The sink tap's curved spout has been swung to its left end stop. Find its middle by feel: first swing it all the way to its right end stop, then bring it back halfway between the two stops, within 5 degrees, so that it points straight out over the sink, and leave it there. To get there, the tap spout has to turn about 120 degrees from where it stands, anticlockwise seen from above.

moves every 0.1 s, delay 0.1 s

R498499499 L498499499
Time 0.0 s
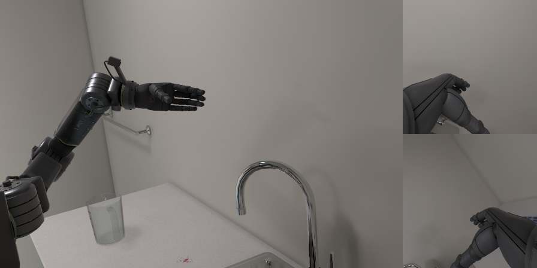C515 R477589378550514585586494450081t513490603i518589604m503590605r489590602l476588586e396649339 L485545502571515431431492428081t513510603i518411604m503411605r489410602l476412586e390585549

L502504503504499502500
L507513510510497506500
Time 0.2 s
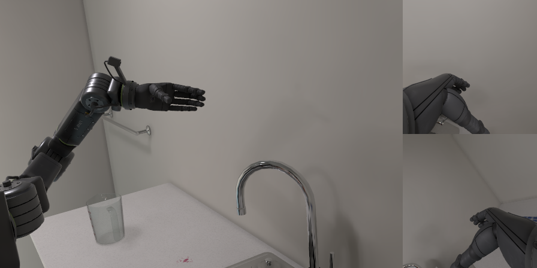C515 R477589378550514585586494450081t513490603i518589604m503590605r489590602l476588586e396649339 L485545502571515431432492428081t513510603i518411604m503411605r489410602l476412586e390585549

R499500499 L514523517518494511500
L520531523523492514500
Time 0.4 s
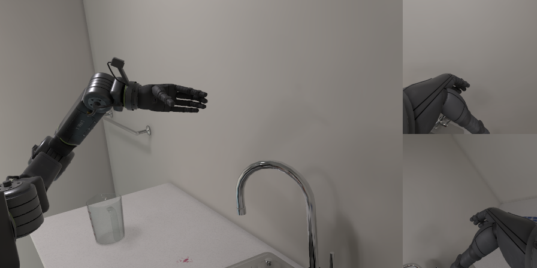C515 R477589378550514585586494450081t513490603i518589604m503590605r489590602l476588586e396649339 L487548504572523434433494426081t513510603i518411604m503411605r489410602l476412586e391584549

L524535526527490516500
L525537528528490517500
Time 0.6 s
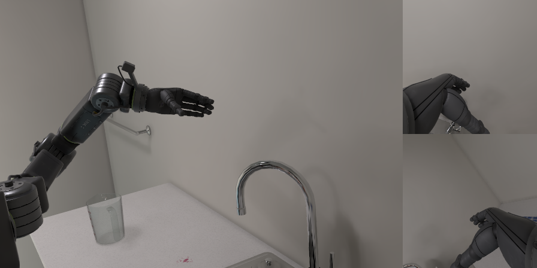C515 R477589378550514585586495450081t513490603i518589604m503590605r489590602l476588586e396649339 L492554509572538442437500422081t513510603i518411604m503410605r489410602l476412586e392582549

L525538528529490518500
L525538527529490518500e522482498
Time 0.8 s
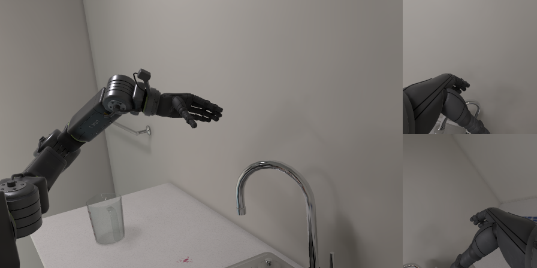C515 R477589378550514585586495450081t513490603i518589604m503590605r489590602l476588586e396649339 L497561514571554455442509419081t513510603i518411604m503410605r489410602l476412586e395580549

L526539527529489518500e524477496
L526539527529489518500e526477495
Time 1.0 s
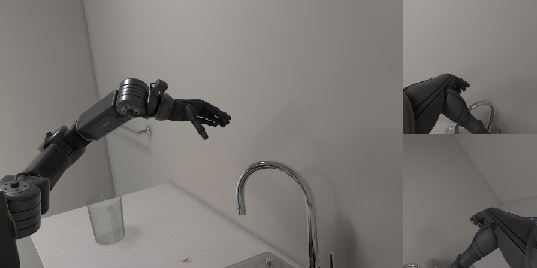C515 R477589378550514585586495450081t513490603i518589604m503590605r489590602l476588586e396649339 L503571521565571474446520418081t513510603i518411604m503410605r489410602l476412586e401575548

L526540526529490517500e530482494
L526539526529490517500e535488493
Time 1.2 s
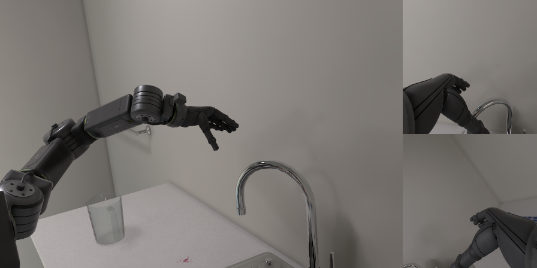C515 R477589378550514585586495450081t513490603i518589604m503590605r489590602l476588586e396649339 L508578526558581492448529419081t513510603i518411604m503410605r489410602l476412586e406572547

L524535523526491515500e534496494
L519529519521493512500e530499494
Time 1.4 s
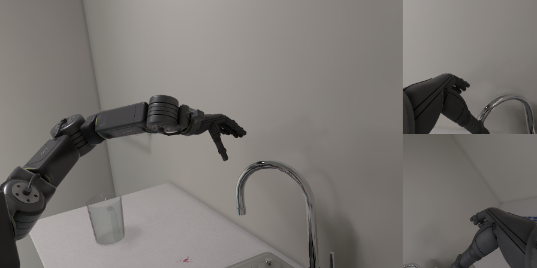C515 R477589378550514585586495450081t513490603i518589604m503590605r489590602l476588586e396649339 L512585531551586509450538422081t513510603i518411604m503410605r489410602l476412586e412570545

L512520513514495508500e521499495
hold
